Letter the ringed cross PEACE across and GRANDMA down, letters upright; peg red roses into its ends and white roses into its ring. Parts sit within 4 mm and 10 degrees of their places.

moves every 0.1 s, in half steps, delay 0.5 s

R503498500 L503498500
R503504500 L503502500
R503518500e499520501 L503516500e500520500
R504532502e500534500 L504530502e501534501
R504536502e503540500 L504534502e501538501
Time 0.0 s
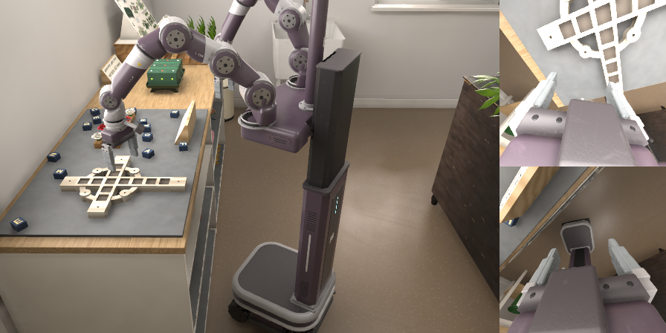C533 R473680679499600500550500586094e513567665 L394684543499600500550500587094e446582555

R501526501e501530499 L501524501e500528500
L503510500
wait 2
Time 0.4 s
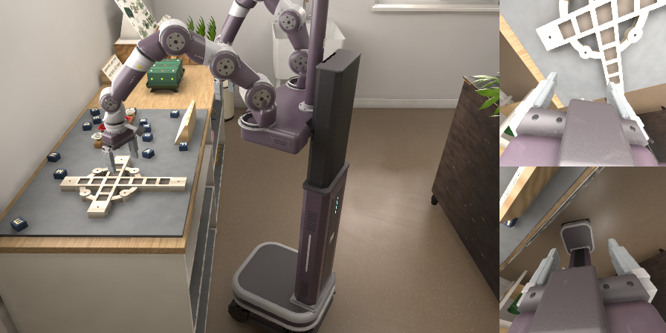C533 R473683679500600500550500586094e512569665 L394687543500600500550500587094e446583555

hold
hold
hold
B500499503
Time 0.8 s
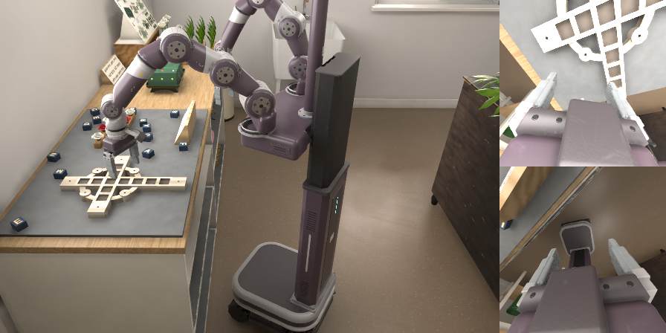C533 R473688679500600500550500586094e513575665 L394691543499600500550500587094e446589555

B500498509
B501497515
B501496521
B501495526
B502494532
B502493537
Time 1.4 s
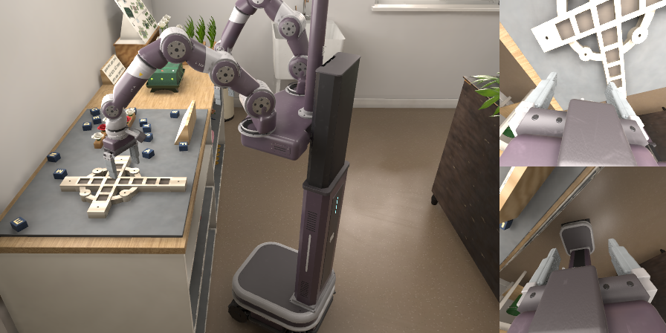C533 R473688679500600500550500586094e513575665 L394691543499600500550500587094e446589555

B502491543
B502490548
B503489553
B503489557
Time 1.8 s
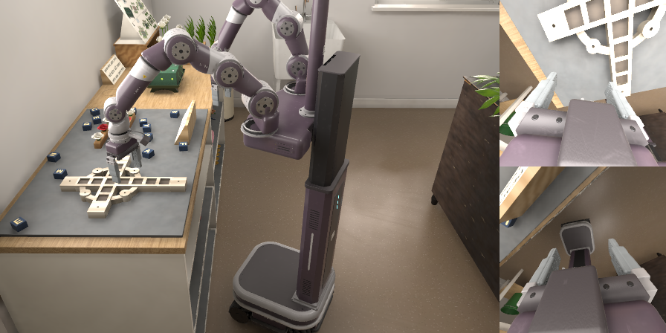C533 R469688677500600500545500589094e510575665 L399691536499600500545500590094e450589551

B503488562
B504487566
B504486570
B504486573
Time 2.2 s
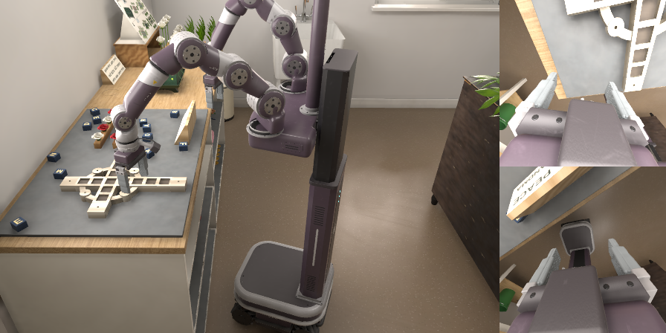C533 R461688670500600500534500594094e503575664 L409691522500600500533500594094e458589543

B504485576
B505484579
B505484581
B505484584
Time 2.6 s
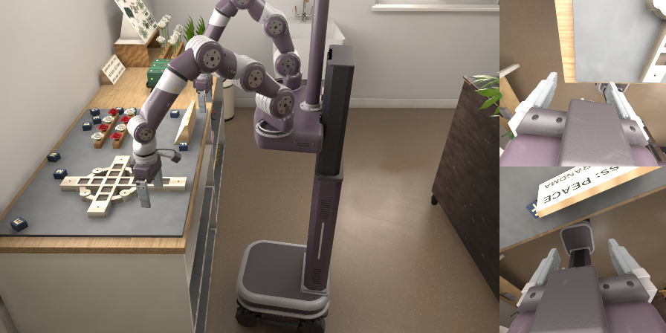C533 R452688659499600500516500599094e494575661 L427691504500600500515500599094e471589534

B505483585
B505483586
B505483586
B505483587
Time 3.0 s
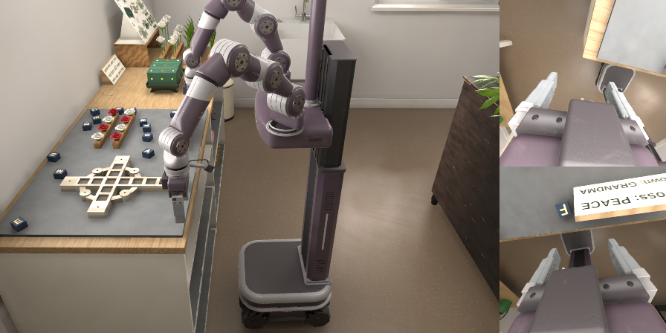C533 R443688644499600500493500600094e483575654 L453691487500600500493500600094e490589526

B505483588
B505483586
B505483586
B505483584
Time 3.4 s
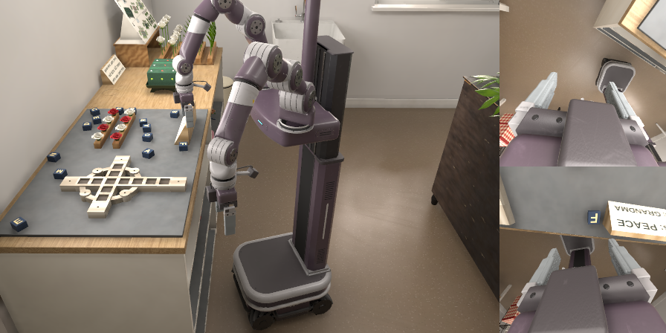C533 R437688624499600500469500595094e473575645 L487691475500600500468500595094e512589522

B504484583
B504484582
B504485578
B505485576
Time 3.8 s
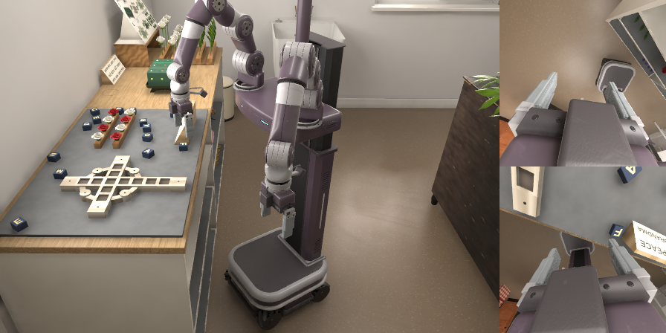C533 R436688603499600500445500584094e466575632 L523691472500600500445500583094e535589524

B504485573
B504486569
B504487565
L500498503 B504488562
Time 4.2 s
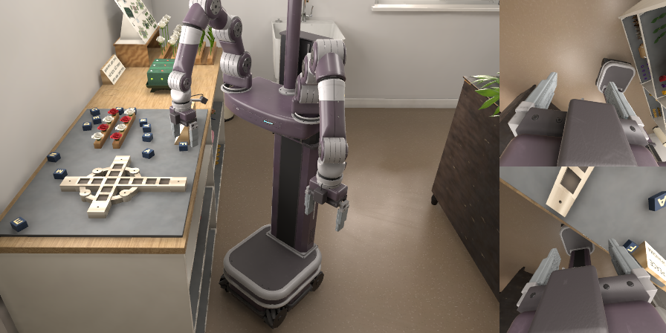C533 R441688584500600500426500567094e463575620 L557691478500600499426500567094e557589531

B503489556
B502490552
B502491547
B502491542
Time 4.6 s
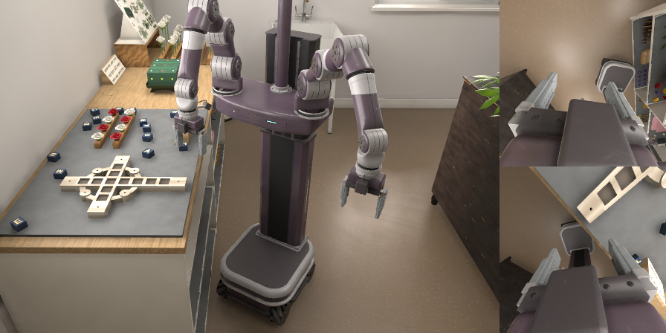C533 R448688568500600500413500550094e462575608 L585691490500600499413500549094e573589542

B502492537
B502494531
B501495525
B501496520
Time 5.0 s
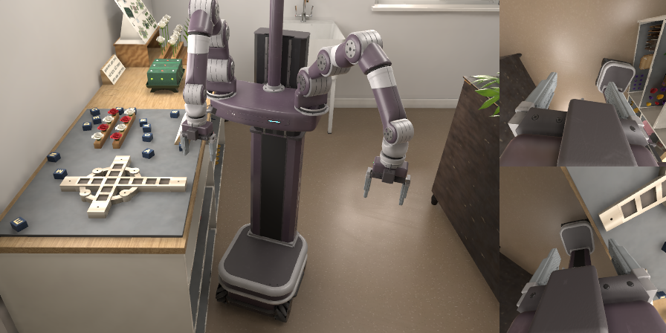C533 R457688557500600500406500534094e464575599 L605691504500600499406500534094e584589553

B501497514
B500499508
hold
hold
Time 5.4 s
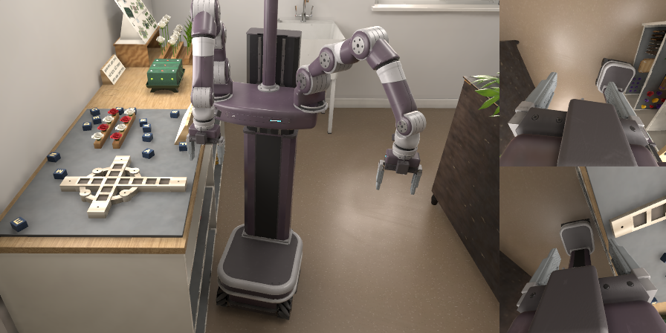C533 R463688551500600499403500523094e465575593 L616691515500600499403500523094e590589561

hold
hold
hold
E487503
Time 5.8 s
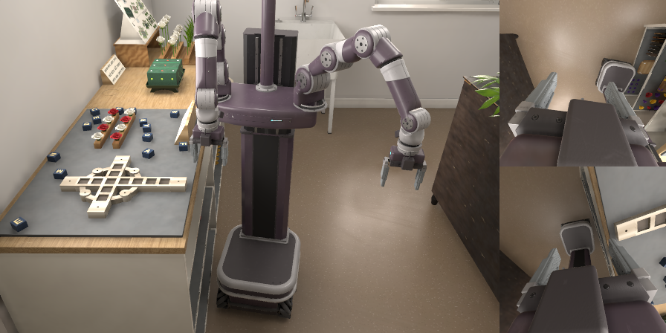C533 R466688549500600499402500519094e466575591 L621691519500600499402500518094e592589564

E460508
E426516
E395522
E376527
E371528
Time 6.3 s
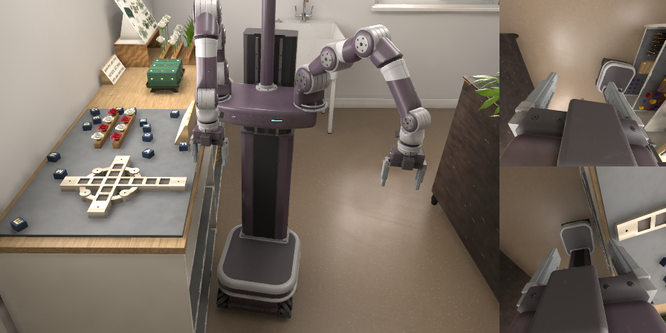C533 R466688549500600499402500519094e466575591 L621691519500600500402500518094e593589564

E383525
E410519
E446511
hold
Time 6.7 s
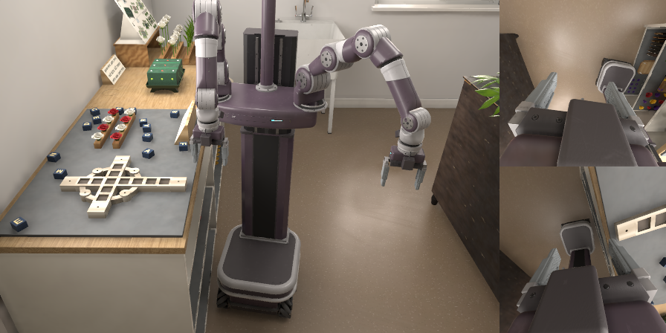C533 R466688549500600499402500519094e466575591 L621691519500600500402500518094e593589564

hold
hold
hold
hold
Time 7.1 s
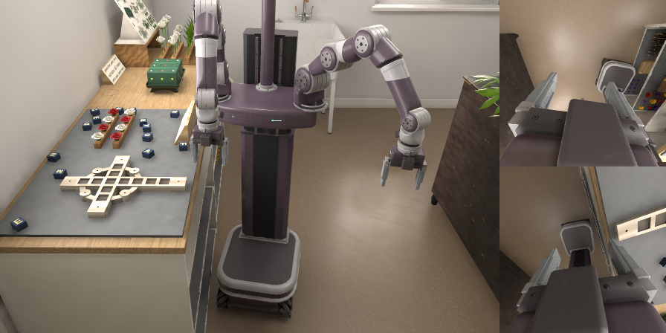C533 R466688549500600499402500519094e466575591 L621691519500600500402500518094e593589564

hold
R474500515500506500500
R449502527500514500500
R422502544500522500500
